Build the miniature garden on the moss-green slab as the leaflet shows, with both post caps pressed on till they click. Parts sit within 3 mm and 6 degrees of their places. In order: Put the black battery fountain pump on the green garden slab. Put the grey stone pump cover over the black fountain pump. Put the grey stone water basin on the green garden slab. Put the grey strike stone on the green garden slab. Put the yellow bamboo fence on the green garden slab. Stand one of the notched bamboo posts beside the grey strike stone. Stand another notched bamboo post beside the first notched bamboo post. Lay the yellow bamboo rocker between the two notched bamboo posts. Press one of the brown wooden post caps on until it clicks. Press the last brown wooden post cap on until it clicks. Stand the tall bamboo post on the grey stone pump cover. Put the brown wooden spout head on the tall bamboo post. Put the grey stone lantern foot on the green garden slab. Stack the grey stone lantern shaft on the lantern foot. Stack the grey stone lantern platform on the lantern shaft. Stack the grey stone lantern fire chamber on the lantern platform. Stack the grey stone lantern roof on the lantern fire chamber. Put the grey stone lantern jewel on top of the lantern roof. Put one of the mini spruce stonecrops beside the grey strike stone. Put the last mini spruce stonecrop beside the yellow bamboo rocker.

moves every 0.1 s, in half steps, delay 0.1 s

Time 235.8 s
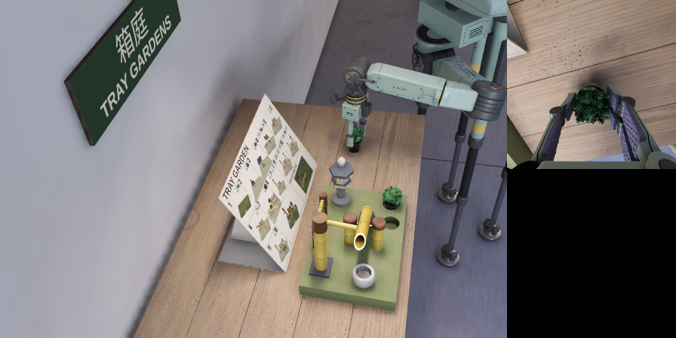C544 R553799584500600500551500586050e637751556

hold
hold
R500500500500500500497
hold
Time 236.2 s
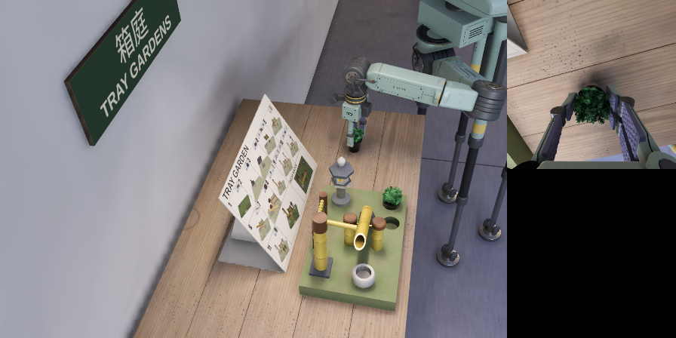C544 R553799584500600500551500586048e637751556

hold
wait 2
R500484500
R502466496
R502442480500504500500
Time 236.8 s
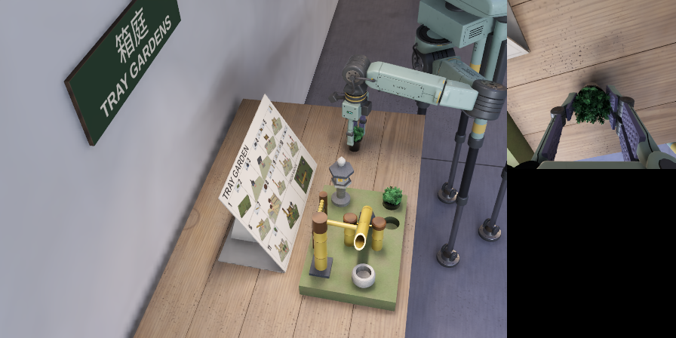C544 R553797584500600500551500586048e637751556

R506426459500508500500
R511428433500510500500
R516436411500512500500e525468516
R517448395500514500500e524466517
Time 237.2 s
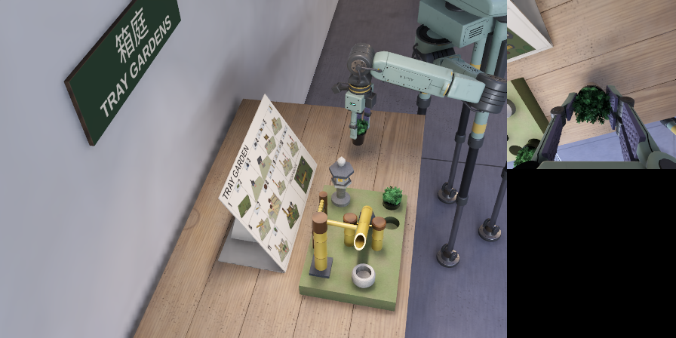C544 R554782572500600500556500583048e639747557

R519456391500516500500e512486509
R518464390500518500500
R518466390499518498500e497484505
R519466388497518500500e492470509
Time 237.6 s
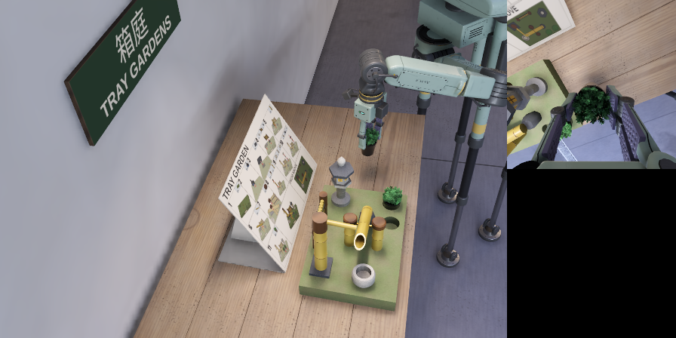C544 R558772549500600502566499575048e642743559

R519466386497520500500e481478505
R519474386497520500500
R518480387497518500500
R517488385497518500500
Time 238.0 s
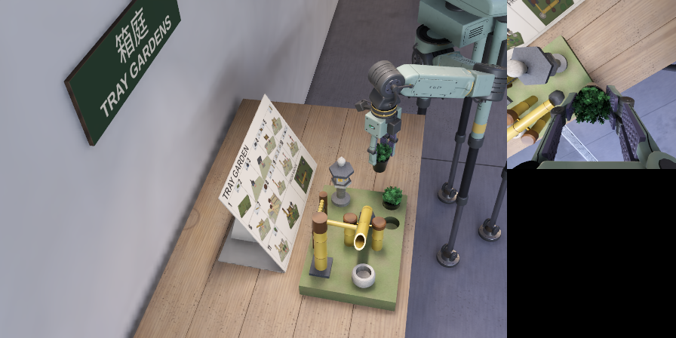C544 R562765524500600501577499564048e638739560

R518504387497516500500
R514534405497514500500
R510560426497514500500
R506582452497512500500
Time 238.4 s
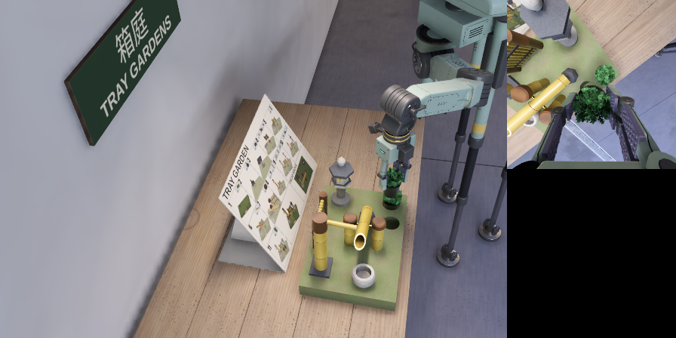C544 R565769501500600502584499555048e627741558

R503592472497510500500
R500574487
R499548496497504500500
R500522500
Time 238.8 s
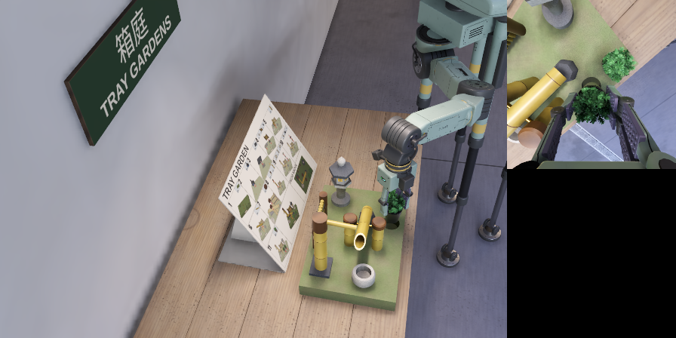C544 R566785496500600501587500550048e629749555

R500506500500500500500
R500500500
hold
hold
hold
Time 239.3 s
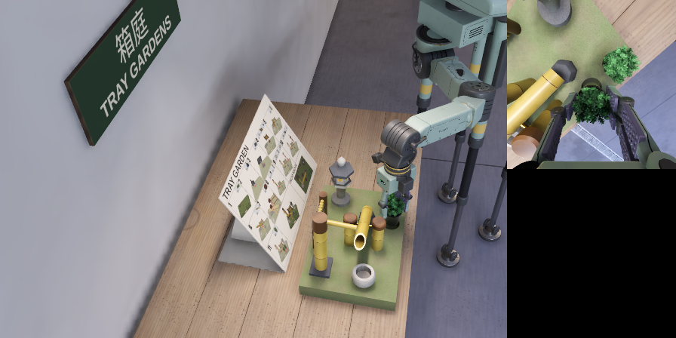C544 R566787496500600500587500549048e630751555

hold
R500502500
R498504501
R500508500
R500510500
R500510500
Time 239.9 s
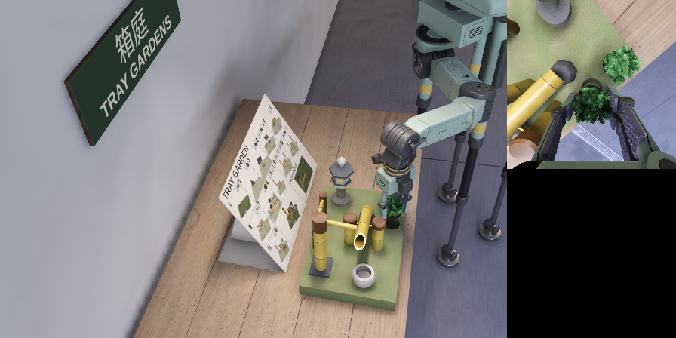C544 R566788496500600500587500549048e630751555

R500508500
R500510500
R500510500
R500510500
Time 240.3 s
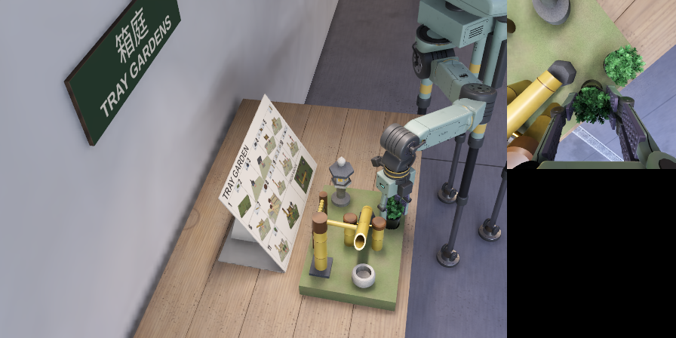C544 R566791496500600500587500549048e631752555

R500510500
R500512500
R500510500
R500510500
